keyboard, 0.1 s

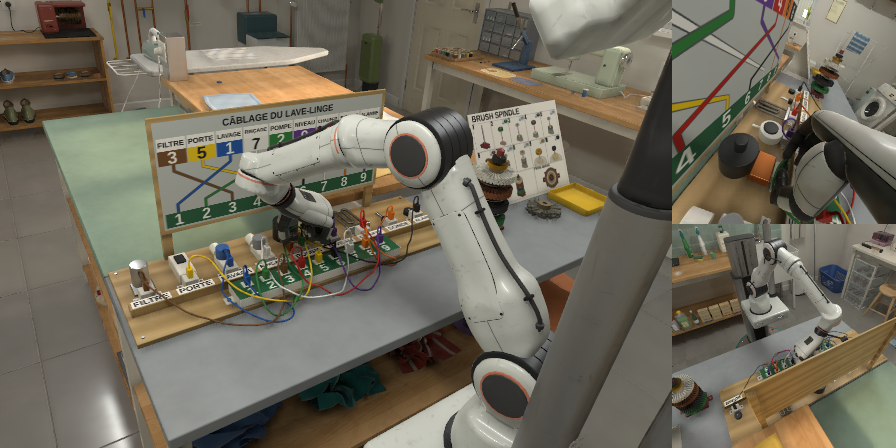R -43 678 1052, -9 97 22, 88 -2 47, 7, tips 24 46 155, 25 88 157, 9 61 105, -14 58 89, -31 56 82. Base. Camera 727, 3 51 86, 100 -6 0

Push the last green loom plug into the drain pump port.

> a1 r7 s1 z8 ring 0 0 2 little 1 0 1
